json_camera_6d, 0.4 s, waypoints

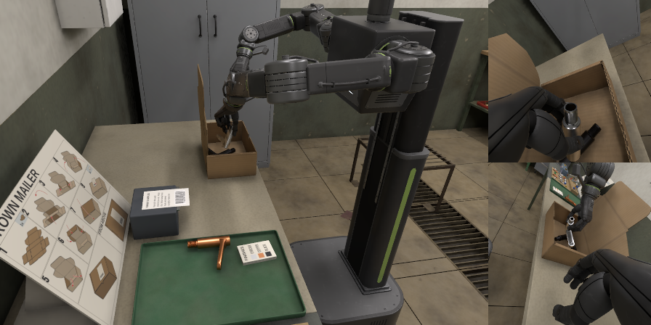R -7 -302 1380, -2 87 50, -34 47 -82, 32, tips 12 17 104, 18 62 105, 4 61 105, -11 62 102, -24 63 92. L -43 -103 1168, 11 89 44, 61 29 -74, 16, tips 13 -25 104, 20 -53 105, 5 -55 105, -8 -36 47, -18 -35 43. Base. Camera 1398, 2 -86 -51
{"right": {"position": [-0.007, -0.302, 1.380], "rotation": [0.941, 0.182, -0.285, -0.338, 0.465, -0.818], "gripper": 0.032, "thumb": [0.012, 0.017, 0.104], "index": [0.018, 0.062, 0.105], "middle": [0.004, 0.061, 0.105], "ring": [-0.011, 0.062, 0.102], "little": [-0.024, 0.063, 0.092]}, "left": {"position": [-0.043, -0.103, 1.168], "rotation": [0.784, -0.351, 0.512, 0.611, 0.288, -0.738], "gripper": 0.016, "thumb": [0.013, -0.025, 0.104], "index": [0.020, -0.053, 0.105], "middle": [0.005, -0.055, 0.105], "ring": [-0.008, -0.036, 0.047], "little": [-0.018, -0.035, 0.043]}, "base": [0.000, 0.000, 0.000]}

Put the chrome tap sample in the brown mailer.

{"right": {"position": [-0.007, -0.302, 1.380], "rotation": [0.941, 0.183, -0.285, -0.338, 0.465, -0.818], "gripper": 0.031, "thumb": [0.012, 0.018, 0.104], "index": [0.017, 0.061, 0.105], "middle": [0.003, 0.061, 0.105], "ring": [-0.011, 0.062, 0.102], "little": [-0.023, 0.063, 0.092]}, "left": {"position": [-0.060, -0.119, 1.215], "rotation": [0.480, -0.440, 0.759, 0.877, 0.255, -0.407], "gripper": 0.002, "thumb": [0.014, -0.046, 0.096], "index": [0.018, -0.043, 0.102], "middle": [0.005, -0.042, 0.099], "ring": [-0.009, -0.035, 0.047], "little": [-0.018, -0.035, 0.043]}, "base": [0.000, 0.000, 0.000]}
